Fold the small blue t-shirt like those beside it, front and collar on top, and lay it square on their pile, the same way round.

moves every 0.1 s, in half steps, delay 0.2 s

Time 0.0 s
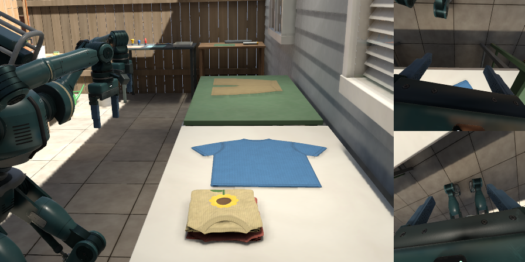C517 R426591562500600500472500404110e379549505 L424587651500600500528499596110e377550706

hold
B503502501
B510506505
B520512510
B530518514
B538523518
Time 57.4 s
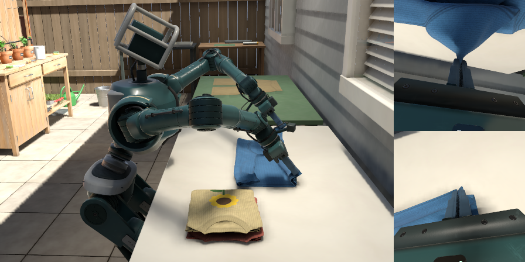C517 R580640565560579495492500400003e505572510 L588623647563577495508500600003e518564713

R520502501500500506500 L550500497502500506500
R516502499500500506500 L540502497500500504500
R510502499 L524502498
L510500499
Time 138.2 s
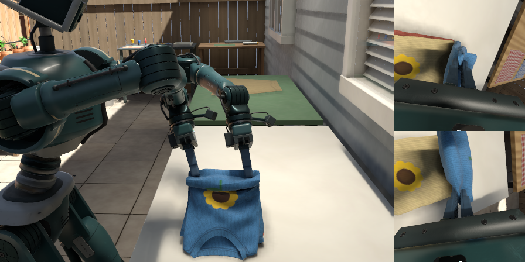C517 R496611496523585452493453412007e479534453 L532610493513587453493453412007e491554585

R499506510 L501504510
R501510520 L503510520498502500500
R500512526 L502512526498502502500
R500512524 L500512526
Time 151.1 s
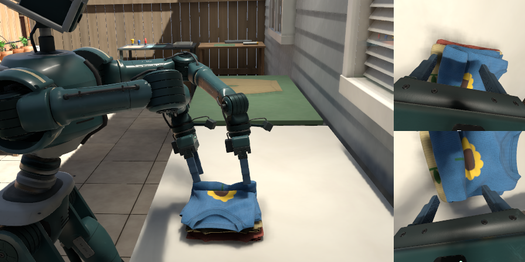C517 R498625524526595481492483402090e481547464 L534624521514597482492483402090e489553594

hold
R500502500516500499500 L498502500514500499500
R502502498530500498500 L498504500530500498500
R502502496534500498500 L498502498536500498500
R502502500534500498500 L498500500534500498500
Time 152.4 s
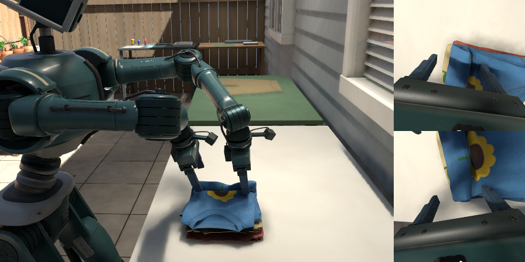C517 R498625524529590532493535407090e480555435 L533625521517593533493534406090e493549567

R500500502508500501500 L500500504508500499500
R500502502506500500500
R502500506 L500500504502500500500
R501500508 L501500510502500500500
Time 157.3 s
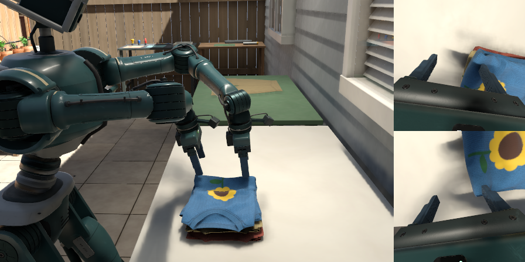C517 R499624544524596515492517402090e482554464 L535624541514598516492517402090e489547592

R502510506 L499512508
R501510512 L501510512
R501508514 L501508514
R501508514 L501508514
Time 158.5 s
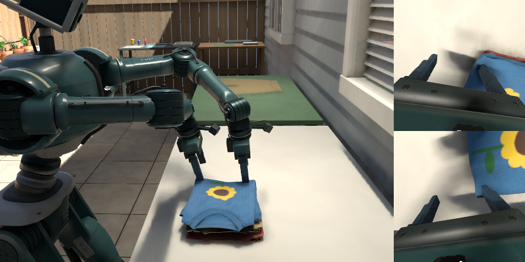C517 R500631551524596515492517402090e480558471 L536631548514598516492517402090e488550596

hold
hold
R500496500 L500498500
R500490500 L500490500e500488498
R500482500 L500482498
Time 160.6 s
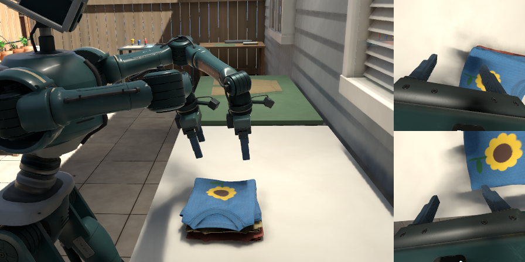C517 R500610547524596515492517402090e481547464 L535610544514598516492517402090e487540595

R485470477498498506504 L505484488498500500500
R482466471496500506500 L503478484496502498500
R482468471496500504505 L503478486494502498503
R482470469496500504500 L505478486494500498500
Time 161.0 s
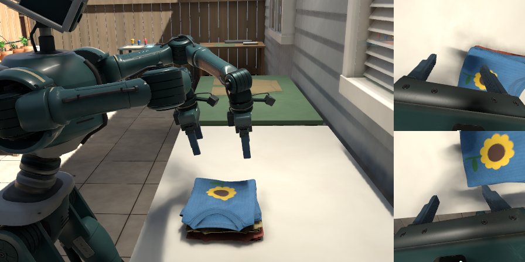C517 R497605542521597513492515402094e481544460 L536607542515598514492516402093e487539594

R482470467496500506500 L507480486494500498500
R484472465496498506500 L505480486
R482478465496498506504 L505478486496500500504
R482480465496500506500 L505478486494500498500
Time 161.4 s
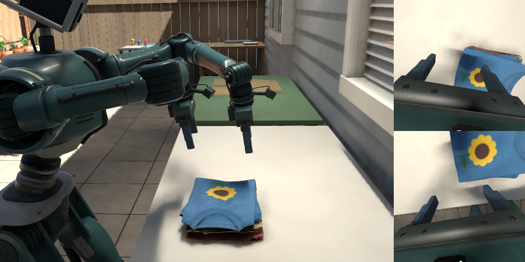C517 R493598535518598510492512401096e481540454 L537602539516598511492512401096e487537594

R485480461495500508500 L505480488494500498500
R483480459495500508500 L503480488496500498500
R483482457496500506504 L505478486496500498504
R483484457496500506500 L505480484496500498500
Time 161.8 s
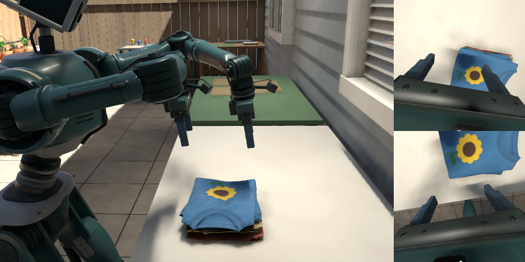C517 R489594526513599507492509401100e480537447 L538598536518598507492508401100e486536594

R483484455495500508500 L503480486496500500500
R485484453495500508500 L503480486494500500500
R483484451495500508504e489488461 L505478486494500498504
R483486451495500508500 L505478486496500498500
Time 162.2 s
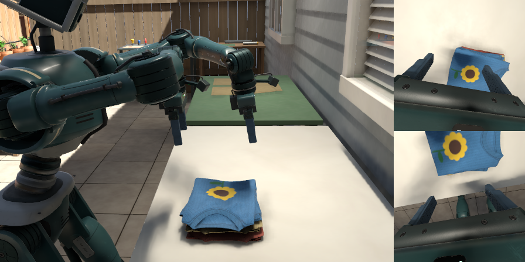C517 R485590516508600504492505400104e478536439 L539593532518598503492505400104e486535592

R483490449495500508500 L505480486496500498500
R484492447495500510500 L505480486496500498500
R485492449495500510500 L505480488496500498500
R490496469 L503488492
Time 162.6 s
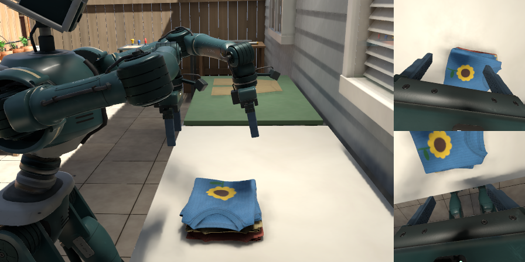C517 R482587505502600501492502400108e475535429 L540588529520598500492502400108e486533591

R497498492 L500496498498500500500
R500500500
hold
L500504496500500500485
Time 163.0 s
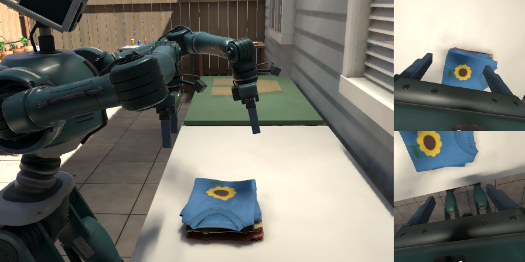C517 R480587501500600500492500400108e474535426 L540586529521598498492500400108e486533591

L493520478500500502500e505500482
L487536459500500504470
L485540451500500506500
L485542451502500506474
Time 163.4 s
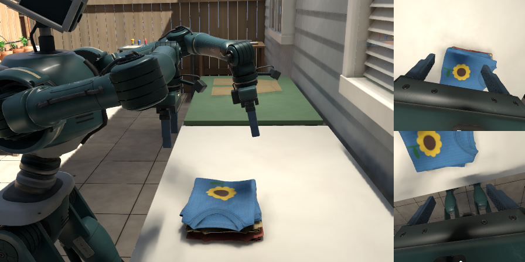C517 R480587501500600500492500400108e474535426 L539590524519598498492500400089e487533588

L487538453502500504500
L487538457500500504480
L489538459500500504500
L489538461500500504487
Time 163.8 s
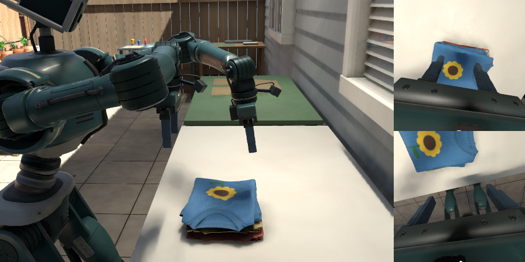C517 R480587501500600500492500400108e474535426 L536599513515599499492500400054e490537579

L488536463500500504500
L488536467500500504491
L490536469
L492536471500500502496
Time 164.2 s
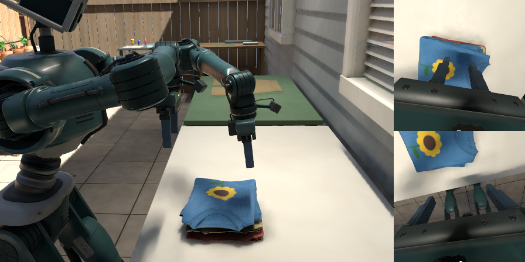C517 R480587501500600500492500400108e474535426 L533608505512599499492500400033e492542571

L494534476500500504500
L493536480500500504500
L493534484
L493534484500500502500
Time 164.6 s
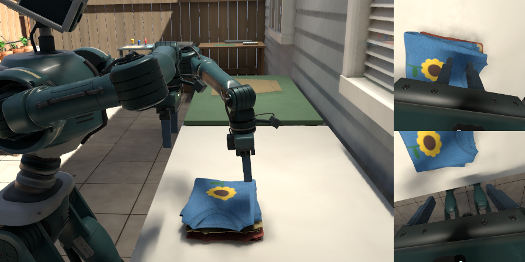C517 R480587501500600500492500400108e474535426 L532616500510600499492500400029e493547565

L495532486500500504500
L495532488
L497530490500500502500
L497530492
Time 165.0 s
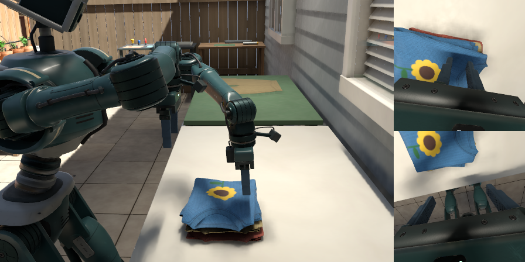C517 R480587501500600500492500400108e474535426 L530623496507600499492500400029e493551562

L497530492500500502500
L496530494
L496528496500500502500
L498526498
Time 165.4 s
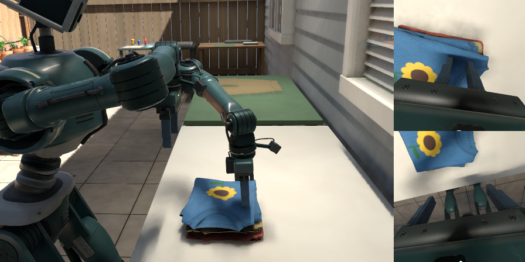C517 R480587501500600500492500400108e474535426 L530630495506600499492500400029e492556559

L498516498
L500506498500500500497
L500502500500500500508
L500500500500500500510
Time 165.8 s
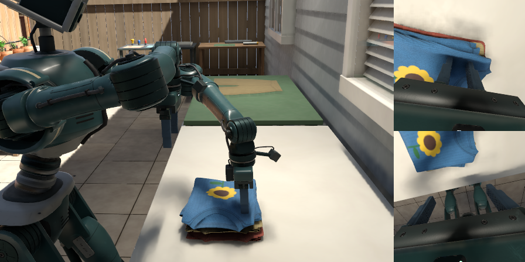C517 R480587501500600500492500400108e474535426 L529634494505600499492500400028e492558558

hold
L500500500500500500490
L500500500500500500490
hold
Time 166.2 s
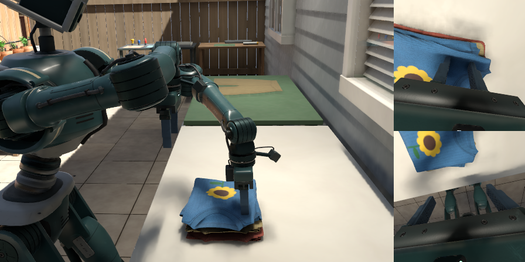C517 R480587501500600500492500400108e474535426 L529634494505600500492500400032e492558558

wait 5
L500502500
hold
L500504500
hold
hold
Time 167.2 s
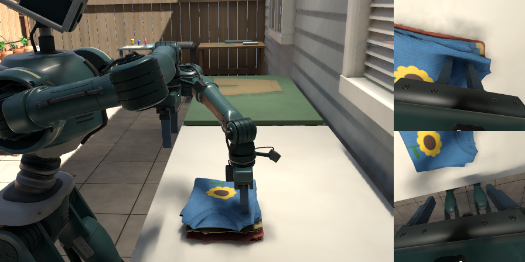C517 R480587501500600500492500400108e474535426 L529634494505600500492500400028e492558558

L500502500
hold
L500502500
L500502500
L504502500
L506502500
L506502500
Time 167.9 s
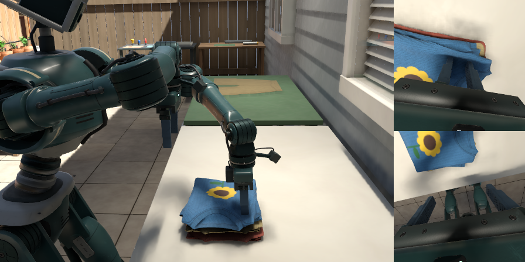C517 R480587501500600500492500400108e474535426 L529634494505600500492500400028e492559557

L508502501
L508500501
L508502501
L508502501
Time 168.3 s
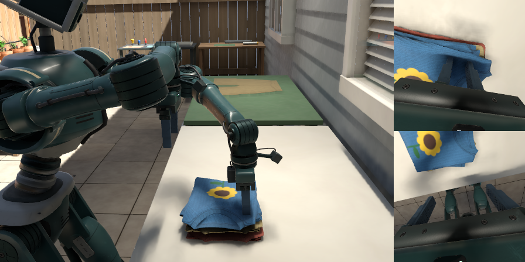C517 R480587501500600500492500400108e474535426 L531635494505600500492500400028e492559557

L508502501
L508500503
L508502503
hold
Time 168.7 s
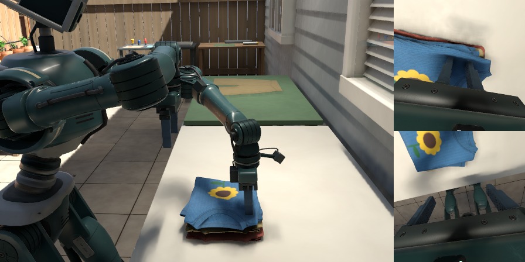C517 R480587501500600500492500400108e474535426 L532635494505600500492500400028e492560556

hold
hold
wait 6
L500490500
L500478500
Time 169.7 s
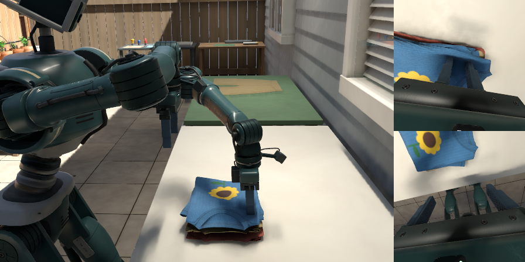C517 R480587501500600500492500400108e474535426 L533635495505600500492500400028e492560556

L500474500500500498500
L500474500
L500474502
L500472502
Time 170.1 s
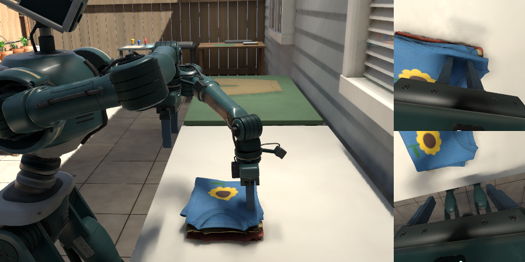C517 R480587501500600500492500400108e474535426 L533630495506600500492500400028e492557557

L500472502500500498500
L500470502
L502468502
L502470506500500498506
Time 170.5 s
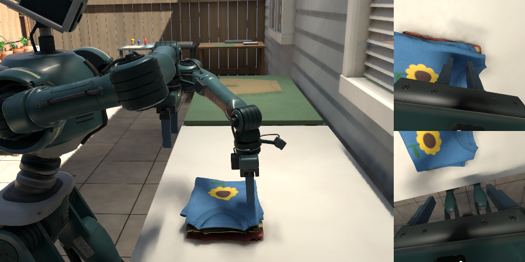C517 R480587501500600500492500400108e474535426 L533624495507600500492500400028e492553559

L501470510
L503468514500500498512
L505468518500500498500
L505468520500500498508
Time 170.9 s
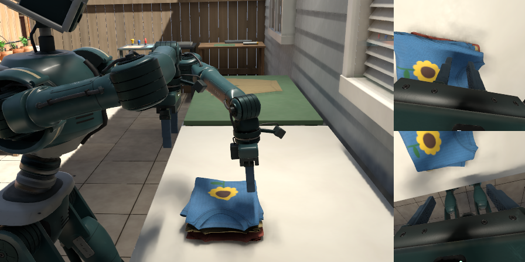C517 R480587501500600500492500400108e474535426 L533617497508600500492500400038e492548562

L506466526498500496500
L506464528498500496509
L506466532500500496500
L508466535500500496512
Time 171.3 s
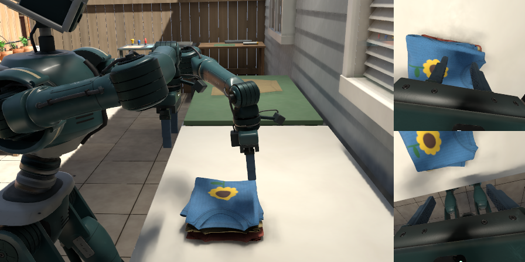C517 R480587501500600500492500400108e474535426 L535610502511599499492500400052e492544568

L510464537500500496500
L509464539500500496516
L509464543500500496500
L509462545500500496518
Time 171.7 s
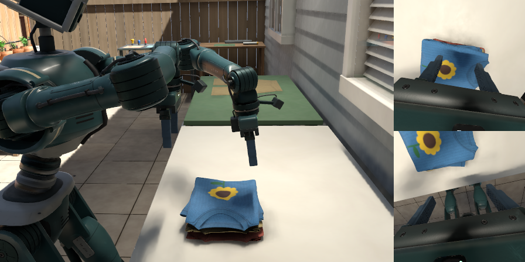C517 R480587501500600500492500400108e474535426 L536602510514599499492500400073e491539576

L511462547500500496500
L511460549500500496520
L513460551500500494500
L511462549498500494500
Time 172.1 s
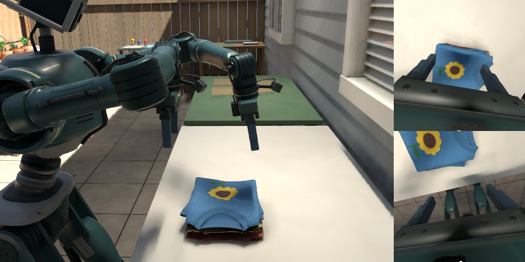C517 R480587501500600500492500400108e474535426 L539593520518598499492500400099e488535585

L506478530
L503492510
hold
hold
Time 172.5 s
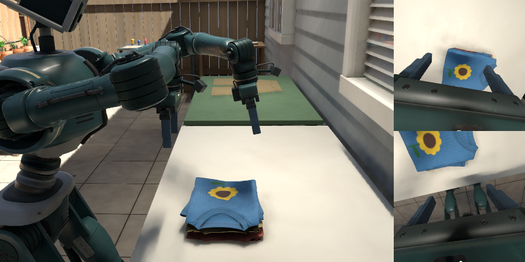C517 R480587501500600500492500400108e474535426 L540587528521598498492500400110e486533591

hold
hold
hold
hold
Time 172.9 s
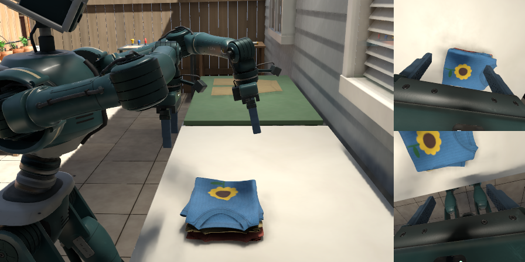C517 R480587501500600500492500400108e474535426 L540587528521598498492500400110e486533591

hold
hold
hold
hold
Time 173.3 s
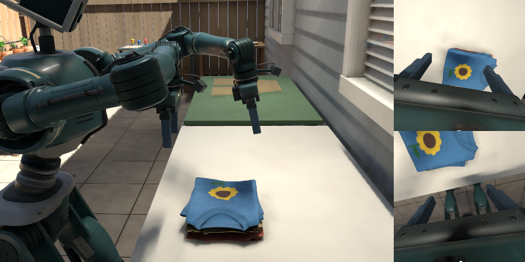C517 R480587501500600500492500400108e474535426 L540587528521598498492500400110e486533591

hold
hold
hold
hold
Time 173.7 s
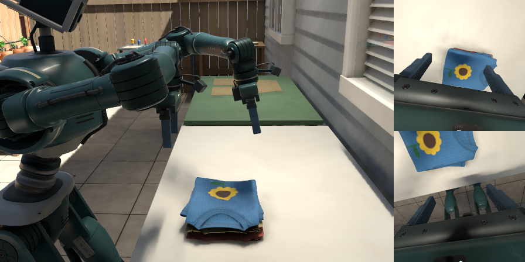C517 R480587501500600500492500400108e474535426 L540587528521598498492500400110e486533591

done
